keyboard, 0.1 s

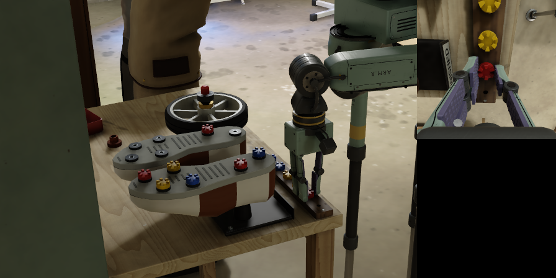R 167 723 1242, 0 100 0, 92 0 39, 23. Base. Camera 756, -2 44 90, 100 5 0

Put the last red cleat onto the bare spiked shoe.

> r11 x6
